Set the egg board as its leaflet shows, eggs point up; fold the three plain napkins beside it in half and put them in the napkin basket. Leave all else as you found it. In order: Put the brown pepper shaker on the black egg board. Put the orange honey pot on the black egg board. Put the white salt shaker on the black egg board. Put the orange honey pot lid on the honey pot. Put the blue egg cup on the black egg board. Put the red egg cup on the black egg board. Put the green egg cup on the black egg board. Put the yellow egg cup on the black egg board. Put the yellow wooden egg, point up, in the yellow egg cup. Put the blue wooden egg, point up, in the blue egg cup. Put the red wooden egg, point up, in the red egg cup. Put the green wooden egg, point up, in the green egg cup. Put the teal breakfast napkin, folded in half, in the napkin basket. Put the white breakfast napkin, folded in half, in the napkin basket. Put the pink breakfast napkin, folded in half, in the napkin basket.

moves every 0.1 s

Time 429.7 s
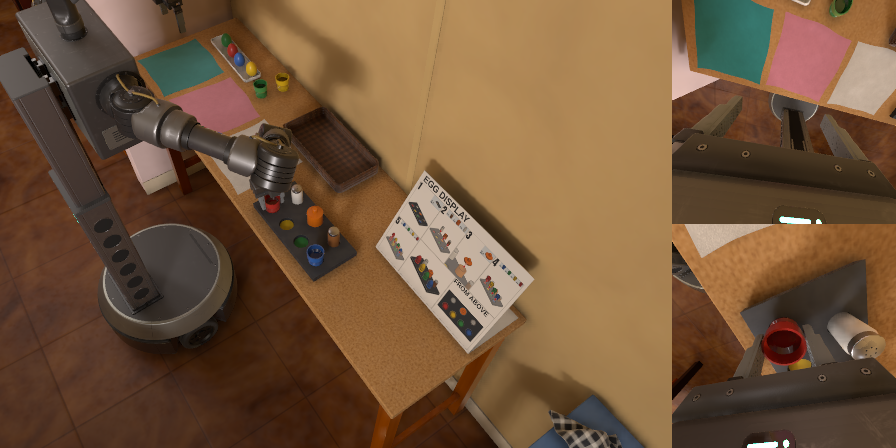C555 R450861523500600500589500546051e463759473 L368785648500600500561500421110e320686677

hold
hold
hold
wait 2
R500494500 L501500499500499500500
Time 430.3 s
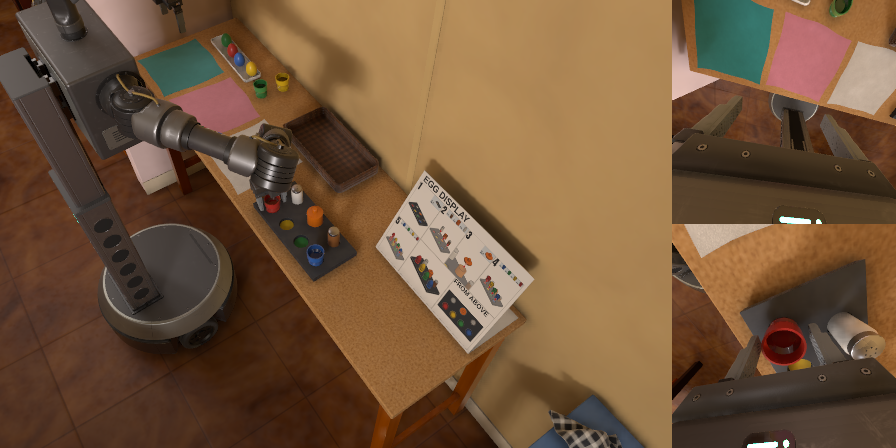C555 R450861523500600500589500546066e463759473 L368785648500600500561500421110e320686677

R500488500 L502500498500497500500
R500477500 L504500496500494500500
R500469501 L506500494500492500500
R502468505500503500500 L508500492500489500500
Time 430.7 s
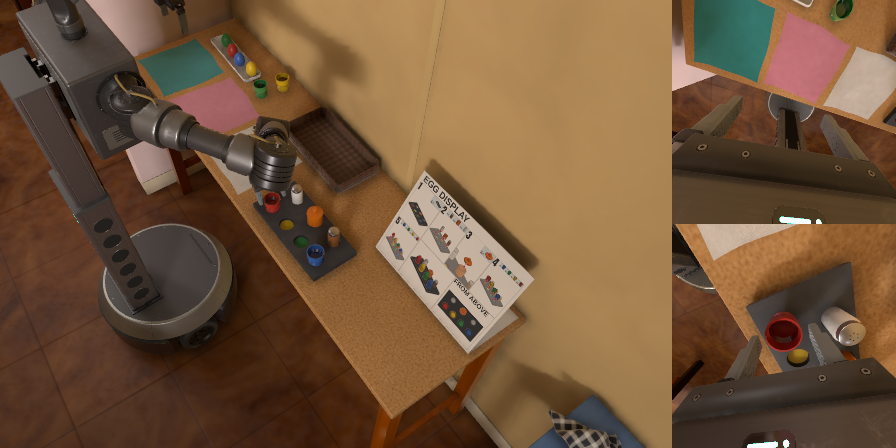C555 R450852523500600500589500546066e463755471 L370785646500600500567500426110e323686676

R506474510500507500500 L509500491500488500500
R510485518500511501500 L510500490500488500500
R512496523499515501503 L510500491500487500500
R514500526499517500500e511497528 L510500491500487500500
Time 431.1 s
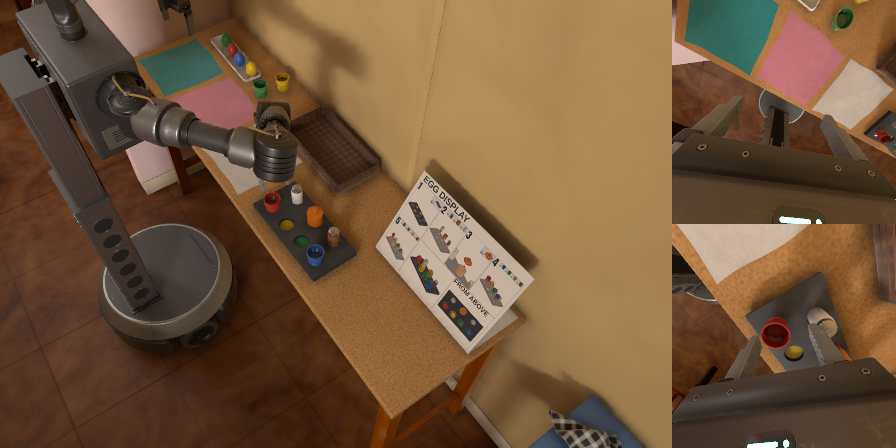C555 R454845530500600500595500532066e465751476 L374785642500600500580500440110e328685674

R514501526500517500500e509497526 L509500491500488500500
R514501525500516500500e507498525 L508500491500488499500
R513501525500516500500e507500524 L509500491500487499500
R513500526500517500500e506500525 L509500491500487500500
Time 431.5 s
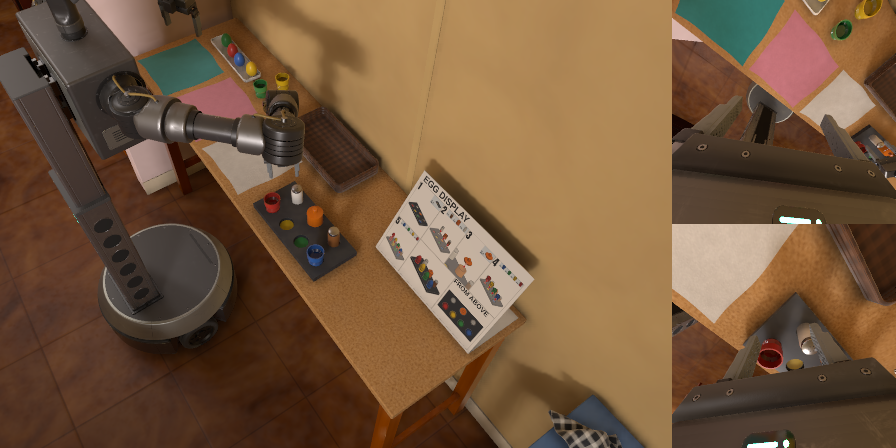C555 R460846541500600500600500507069e468750488 L378785638500600500590500456110e332685671

R514501525500517500500e505499524 L509500491500488500500
R514501525500516499500e504501524 L510500491500488500500
R514501526500516499503e504502524 L510500491500488500500
R513500524501515500500 L508500492500489500500e508499493
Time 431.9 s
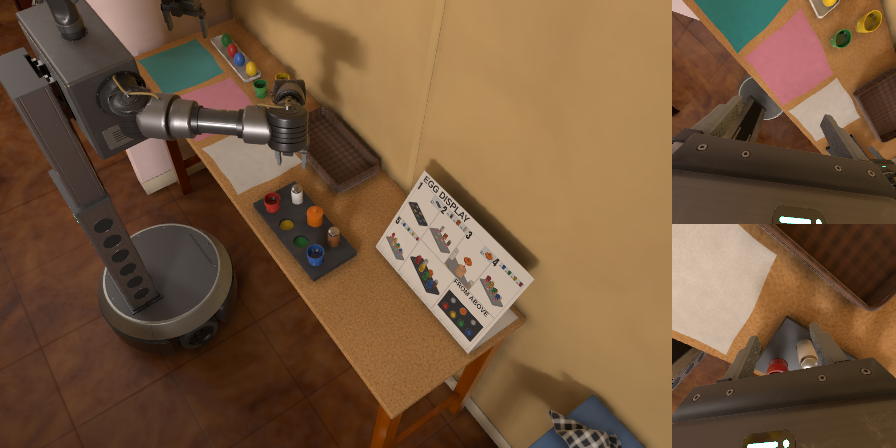C555 R466846552500600499598500482069e470750498 L382785635500600500596501473110e337685667

R511500521501514500500 L507500492500489500500e508499494
R509500518500512500500 L507500493500491499500e507499496
R507501514500509500500 L505501495500493500500e505501497
R505500510500506499500 L503499497499496500500e503500498
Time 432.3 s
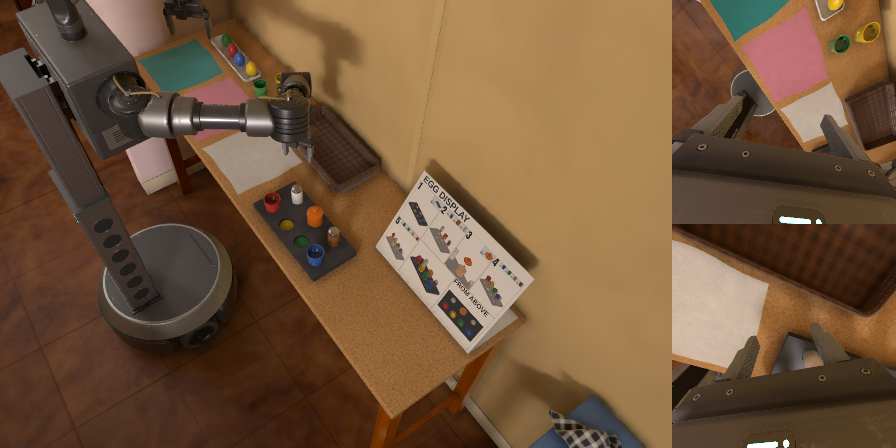C555 R470846560499600500594501465072e471751506 L385786632500600501599500486110e340685665

R503500505500503499500 L502499498499498500500
R501500502500501500500 L501500499500499499500
hold
hold
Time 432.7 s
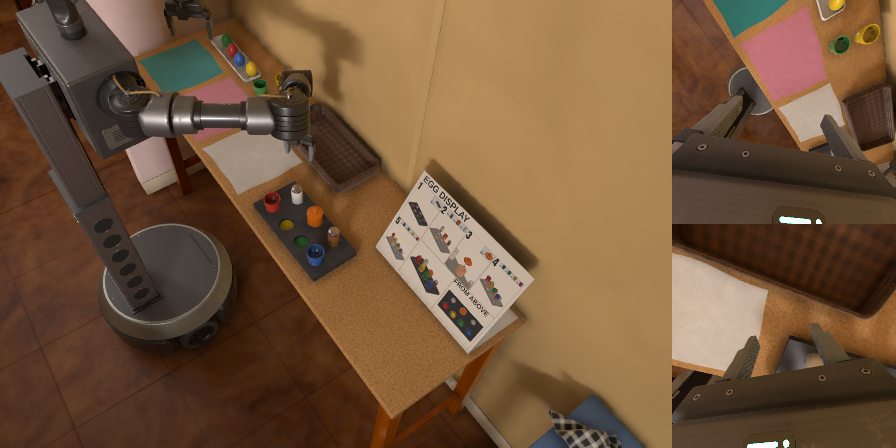C555 R471847561500600500593500462072e471751507 L386786631500600500599500489110e341685665

hold
B500500503
B500500511
B500500523
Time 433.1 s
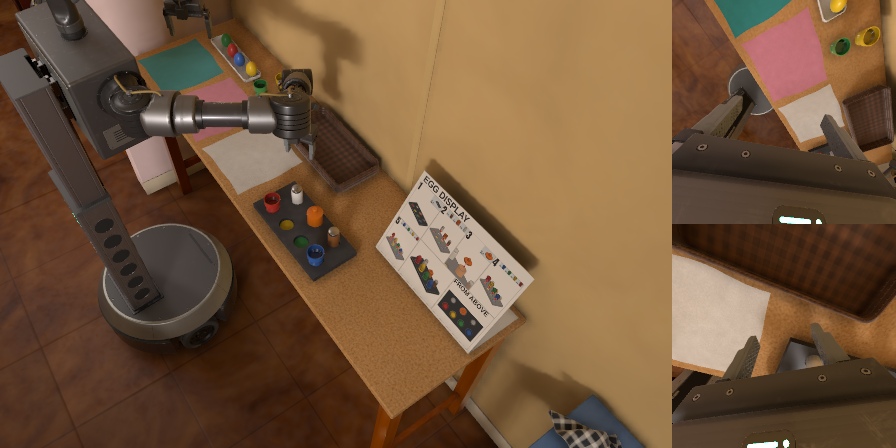C555 R471847563500600500593500463072e471751509 L385785632500600500599500490110e339685665

R499499502 B500500536
L498500502 B500500547
B500500556
B500500563
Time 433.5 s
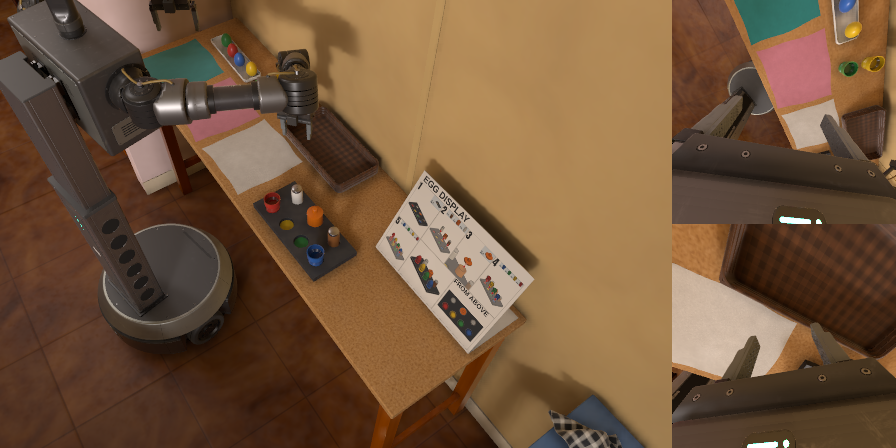C555 R468847583500600500597500476072e475751529 L373785640500600500600500503110e324685666

R500500501 L499499500500499500500 B500500570
B500500574
L499500500 B500500576
R499499500 B500500577
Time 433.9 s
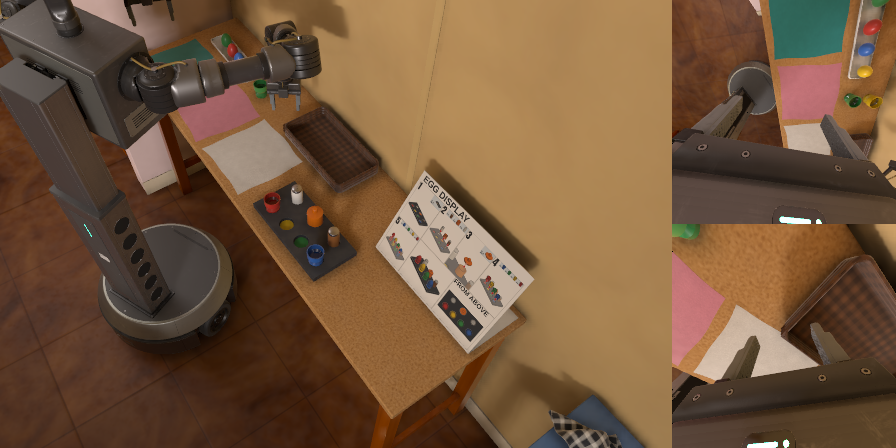C555 R455847619500600500600500501072e476751564 L349785650500600500596500529110e297685664

B500500574
B500500571
B500500565
B500500557
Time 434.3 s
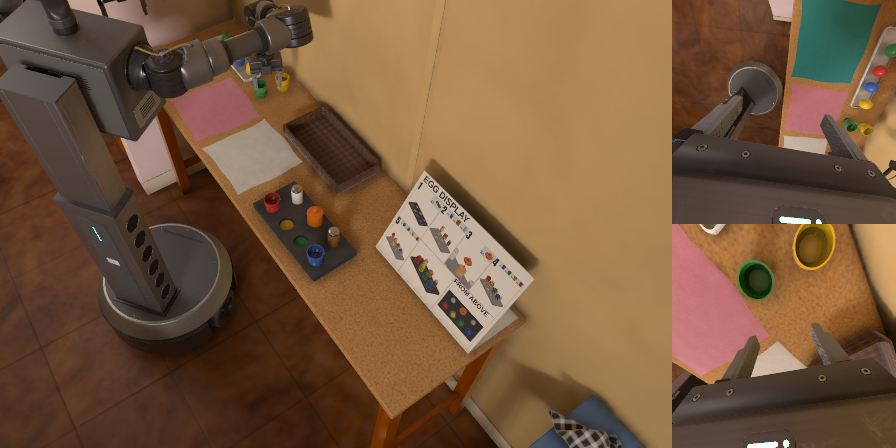C555 R439846642500600499598500520072e469751597 L330785653500600500589500546110e274685656

R501500499 B500500549
R501500499 B500500538
B500500528
R501500499 B500500515
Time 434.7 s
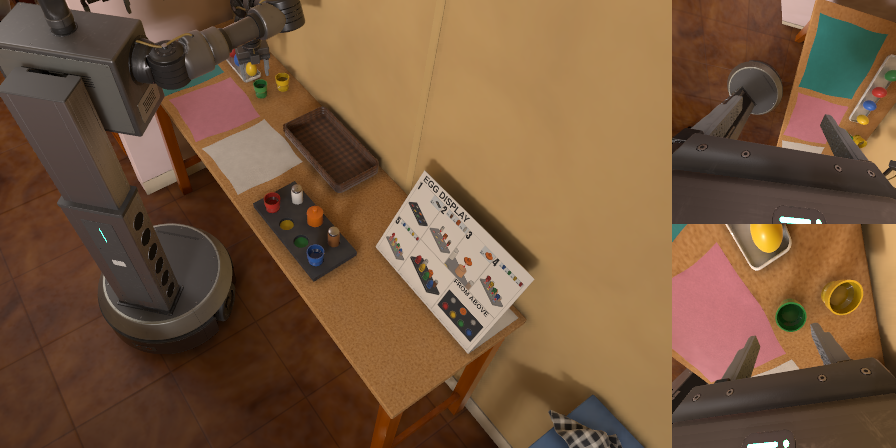C555 R426846656500600499595500532072e462751614 L316785653500600500582500557110e261685649

R502500498 L502500500500501500500
hold
hold
hold
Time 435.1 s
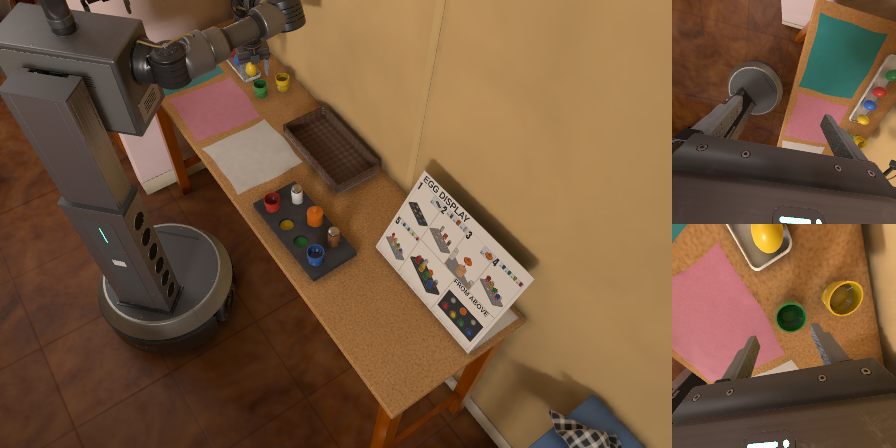C555 R427846656500600500595500532072e462751615 L317785653500600500583500556110e260685649

hold
R499500500500501500500
R501502500500502500500
R503504501500505500500
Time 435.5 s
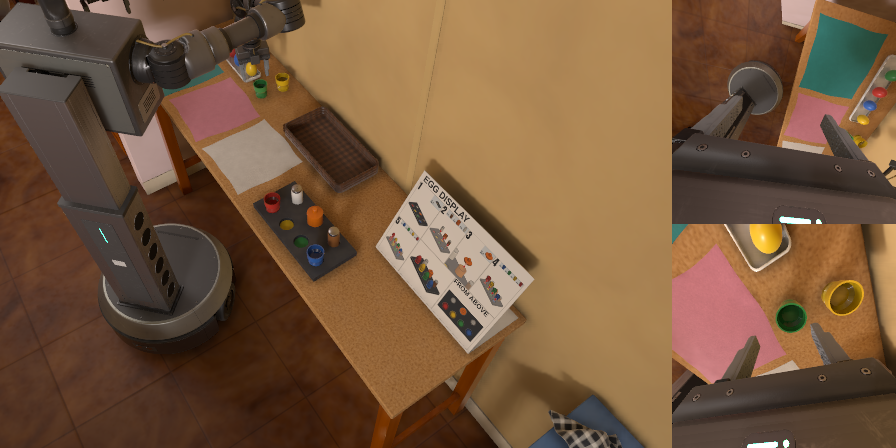C555 R427847656500600500595500530072e462751615 L316786653500600500583500556110e260685649

R503506502500507500497
R502508503500508500500
R503508503500509500500
R503509502500510500500
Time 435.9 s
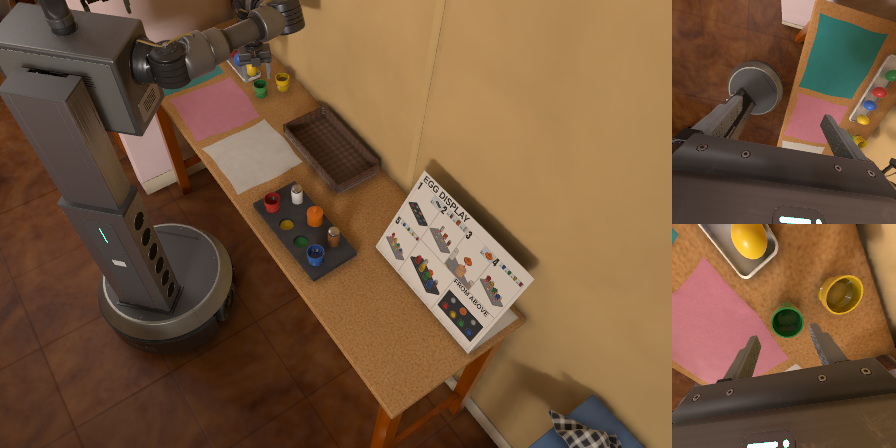C555 R428850657500600499598500517069e462753615 L317786653500600500583500556110e260685649

R503509502501510500500
R503511502501509500500
R503513502500508500500
R502517502
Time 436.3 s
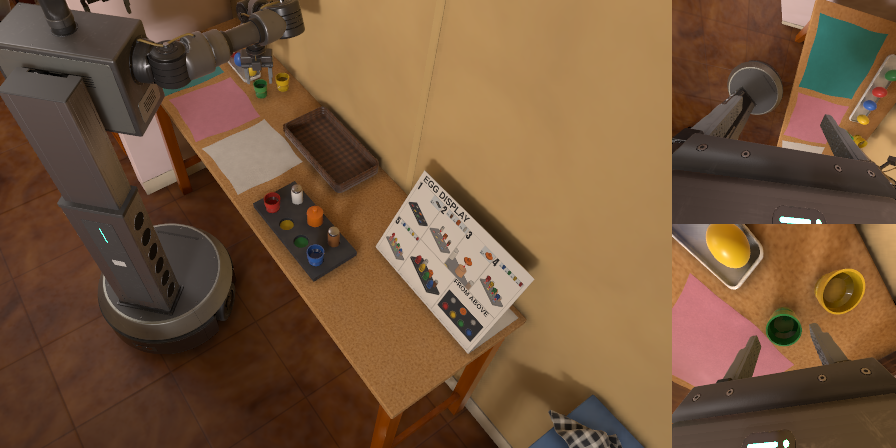C555 R430855658500600500600500506069e462757615 L317785653500600500583500556110e260685649

R501520501
R500519500
R500515499
R500510500
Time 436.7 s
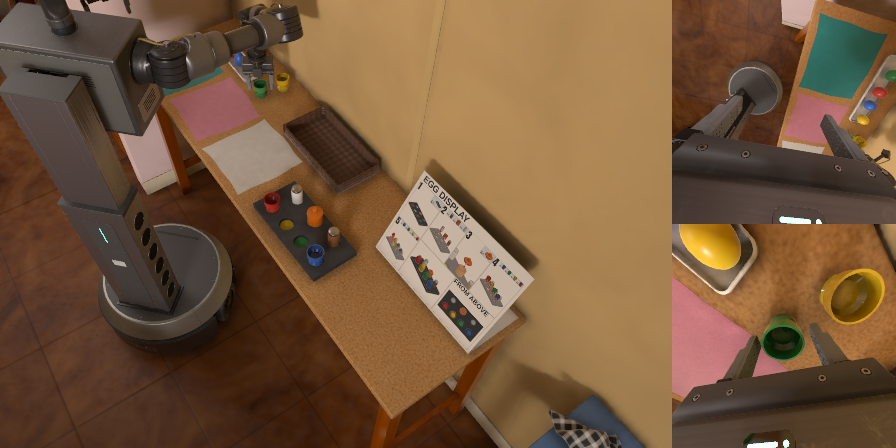C555 R430863658500600500600500505069e460762616 L317786653500600500583500556110e260685649

R500506500
R499503500
hold
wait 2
R500499500500500500497
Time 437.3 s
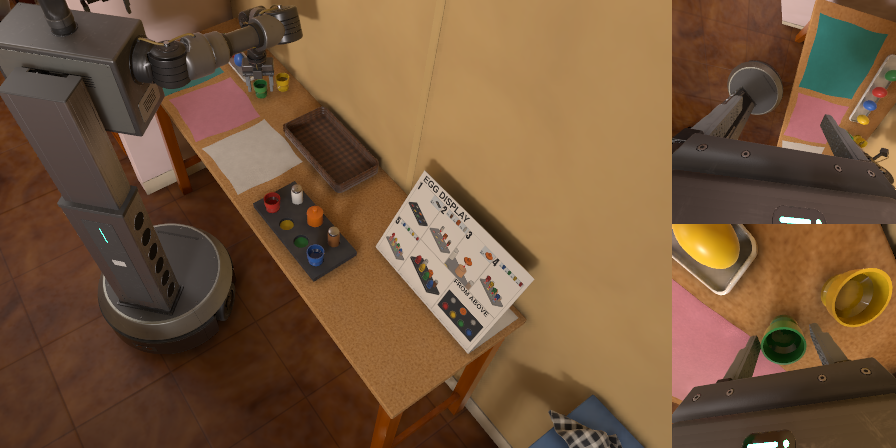C555 R430864658500600500600500505069e460763616 L317786653500600500583500556110e260685649

hold
R500500500
R500500500500500500497
hold
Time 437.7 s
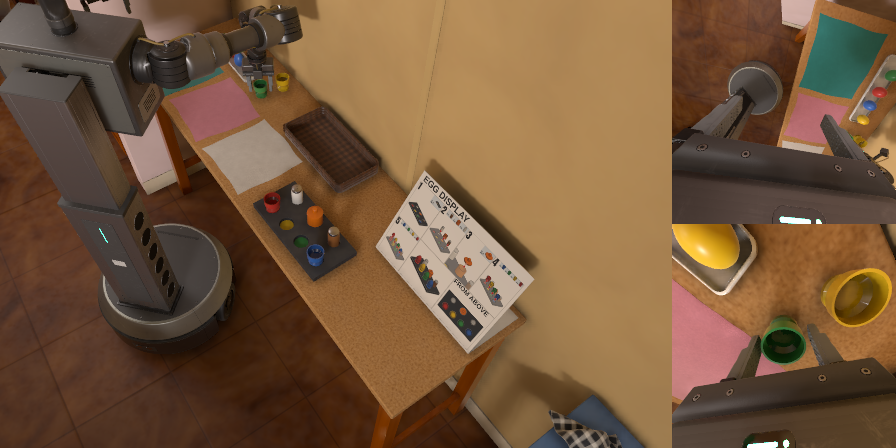C555 R430864658500600500600500505063e460763616 L317786653500600500583500556110e260685649

R500500500500500500497
hold
R500500500500500500497
hold
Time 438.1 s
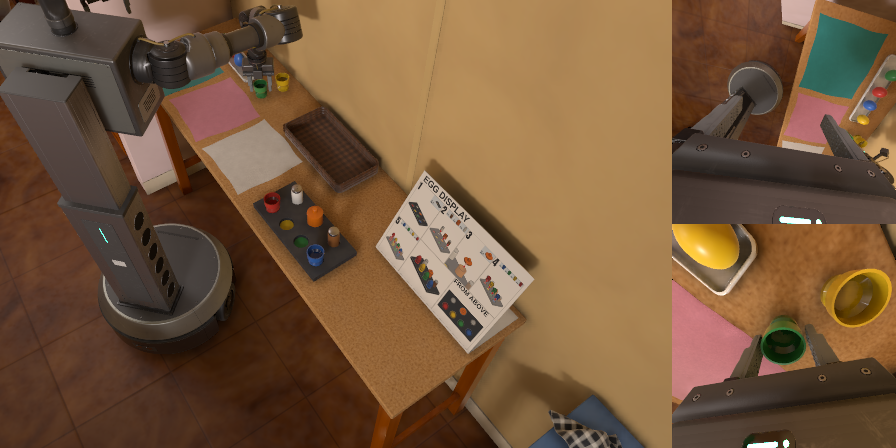C555 R430864658500600500600500505057e460763616 L317786653500600500583500556110e260685649

R500500499500500500497
hold
R500500500500500500497
hold
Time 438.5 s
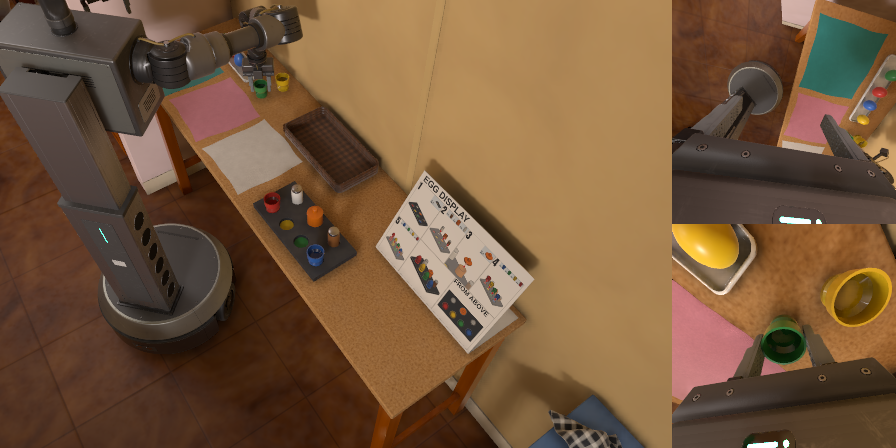C555 R430864658500600500600500505051e460763616 L317785653500600500583500556110e260685649

R500499500500500500497
hold
R500500500500501500497
hold
hold
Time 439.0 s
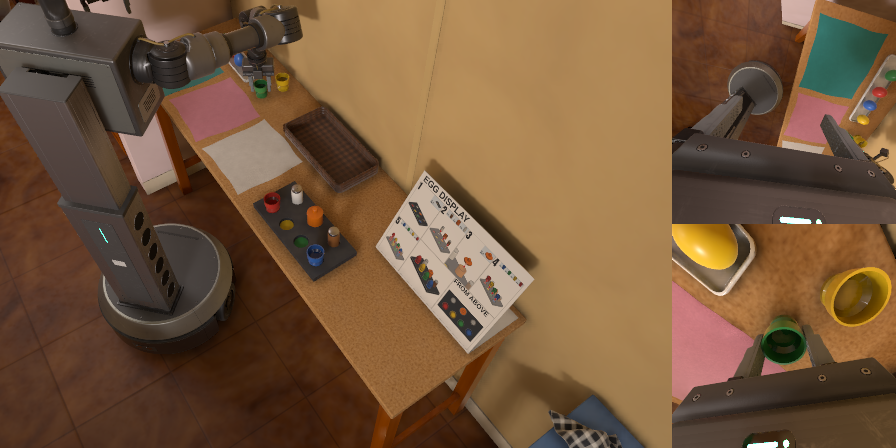C555 R430864658500600500600500504051e460763616 L317785653500600500583500556110e260685649

R500494500e501493500
R500487499
R501475499
R502466496500499500500
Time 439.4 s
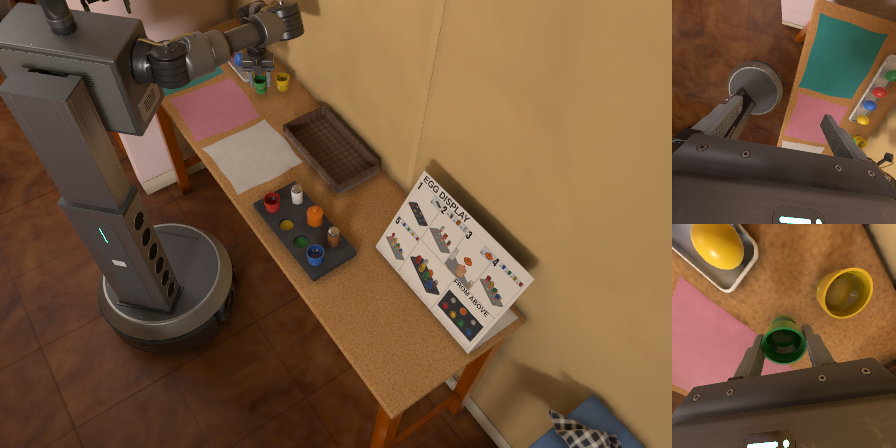C555 R430857658500600500600500504051e461759615 L317786653500600500583500556110e260685649

R506464489
R511469480500498500500
R518480469500497500500
R523491460500496500500e525491463
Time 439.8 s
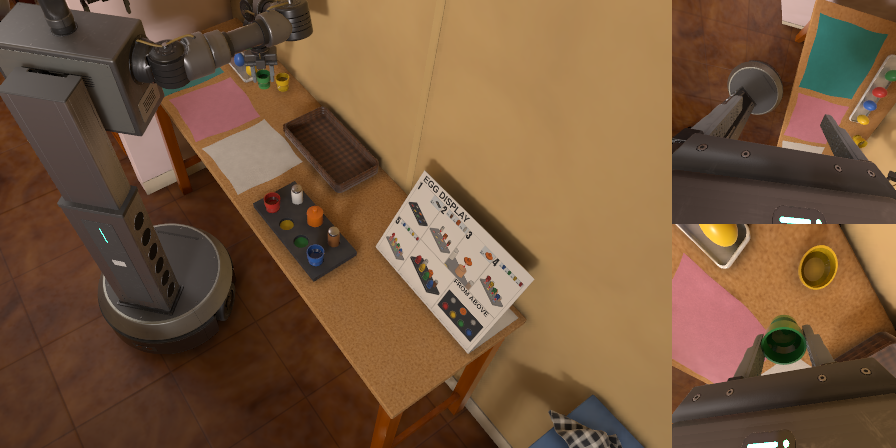C555 R435846650500600500600500507051e469752606 L316786653500600500583500556110e260685649

R526496454500496500500
R526497454500495500500
R526497453499495500500
R525498454499496500500
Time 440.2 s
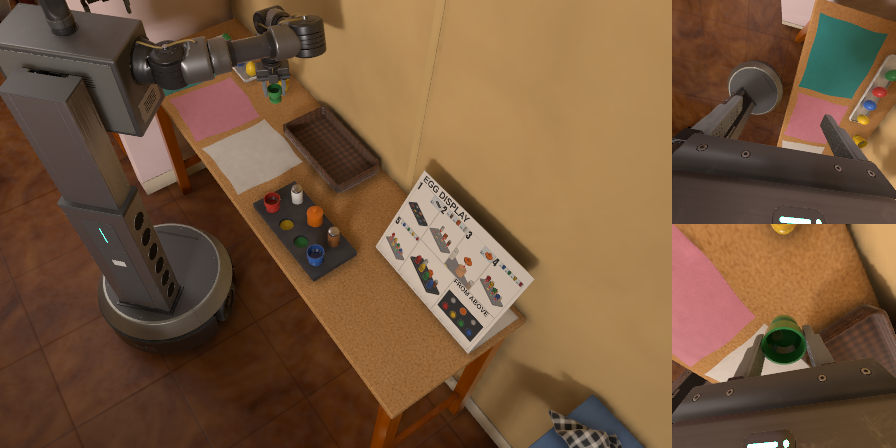C555 R447845628500600500599500515051e479751586 L317785653500600500583500556110e260685649

R525498453500496500500
R525498453500495500500
R524497453500495500500
R522497452499495500500
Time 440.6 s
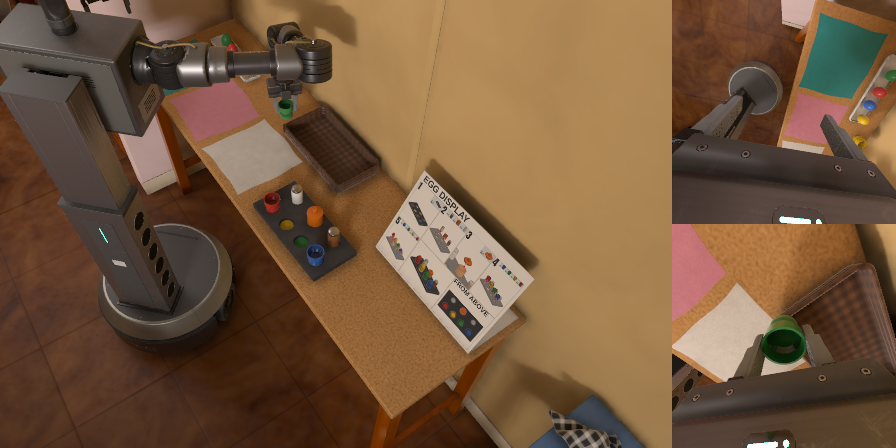C555 R458844607500600501598500522051e484752561 L317785653500600500583500556110e260685649

R518498451499495499500
R516498450500494499500
R515498449500494500500
R515498448500494500500
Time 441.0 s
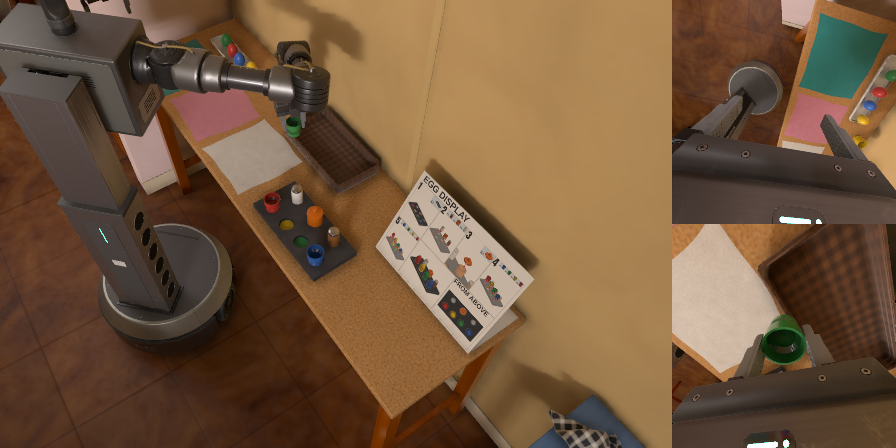C555 R465843589500600500596500529051e483753535 L317786653500600500583500556110e260685649

R514498449500494500500
R514498450500494500500e481489447
R514498449499494500500e479477453 Le501498501
R515497448499494500500e477474457
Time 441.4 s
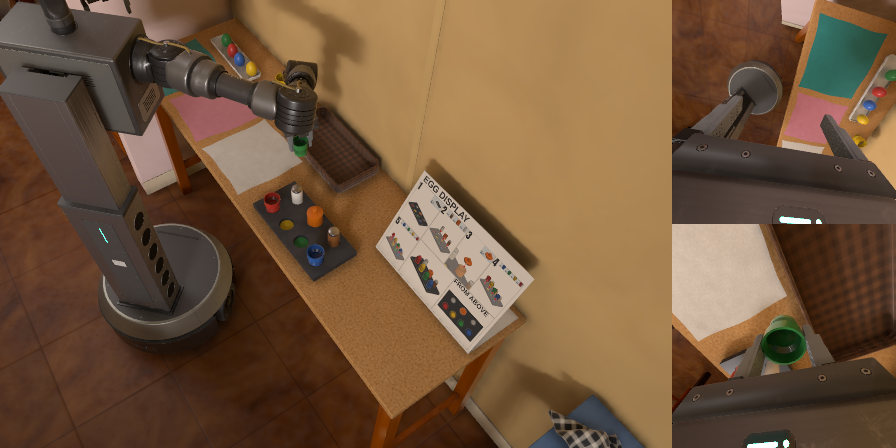C555 R472842564500600500592500539051e474749511 L317786653500600500583500556110e261685649

R515497450500494499500
R513497452500495499500
R507499469500497500500
R503500489
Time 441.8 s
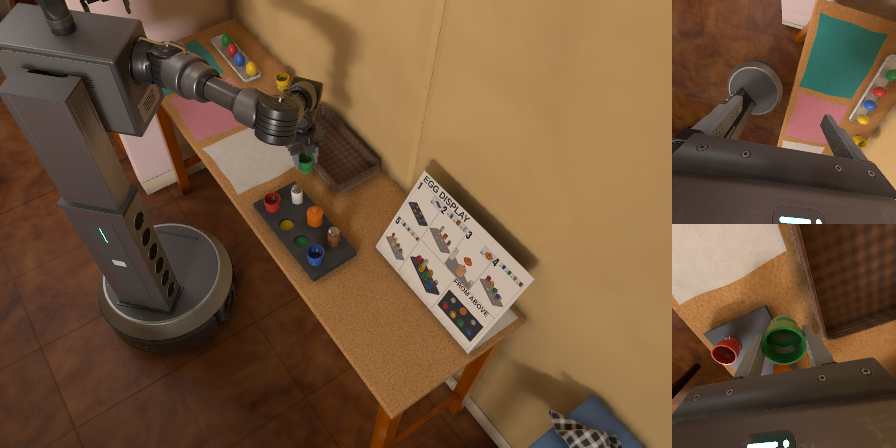C555 R476841548500600501590500544051e465743496 L316785652500600500583500556110e260685649

hold
hold
hold
R499499499
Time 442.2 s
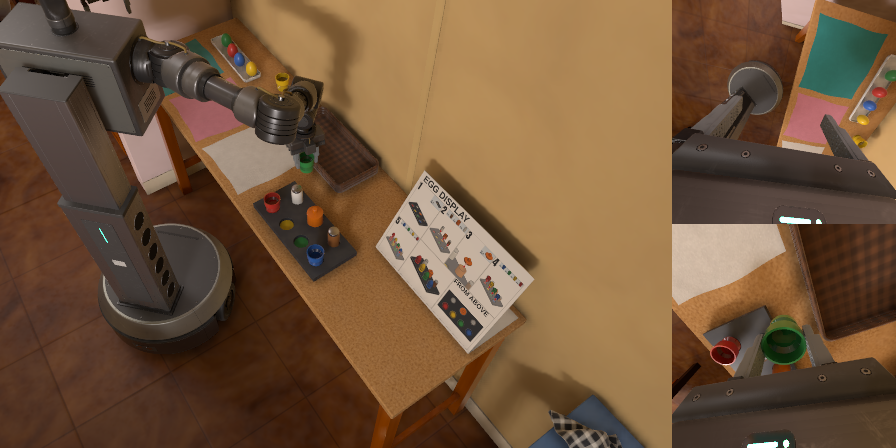C555 R477842548500600500590500544051e465743496 L317786653500600500583500557110e260685649

hold
R499499499
hold
hold
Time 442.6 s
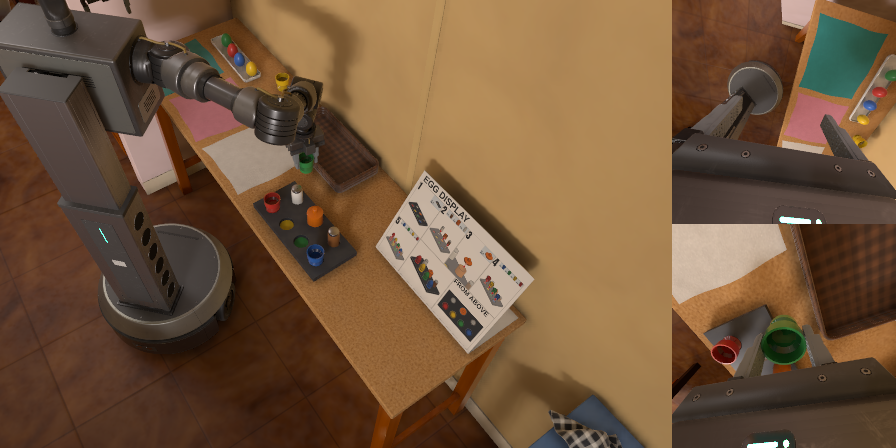C555 R476841548500600500590500544051e465743496 L317785653500600500583500556110e260685649

hold
hold
R501499478500498500500e486497483
R502499456500496500500e472493469
R499499446500497500500e464492463
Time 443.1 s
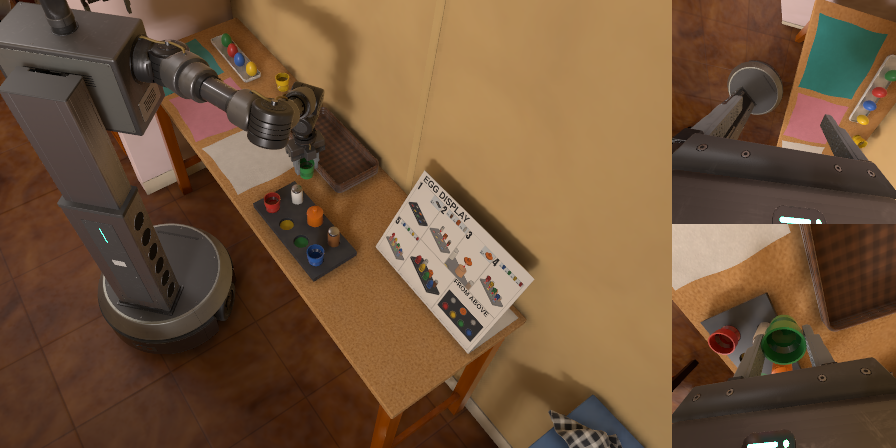C555 R477841542500600500589500546051e459741489 L317786653500600500583500556110e261685649

R496499446500497500500e463492466
R495499446e462493469
R494499447500498500500
R494500448500497500500
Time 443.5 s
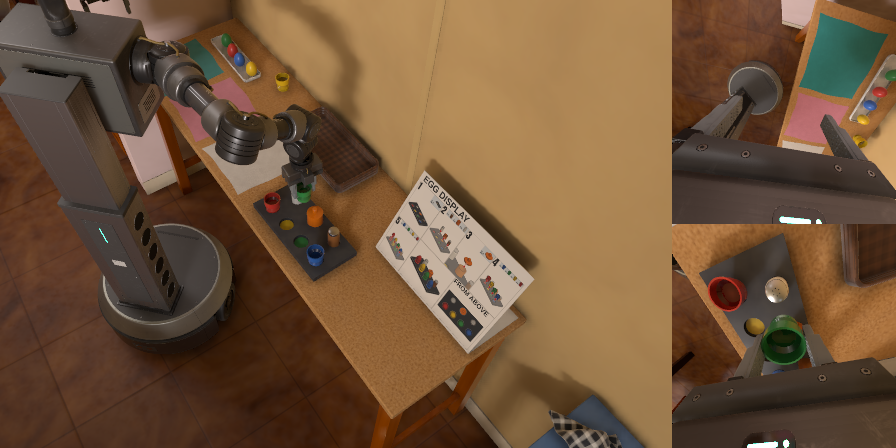C555 R475841516500600500587500550051e443738476 L317786653500600500583500556110e260685649

R494500448499497500500e474481487
R495503452499498500500e485475496
R496506459500498500500e493478501
R498513472e501490503
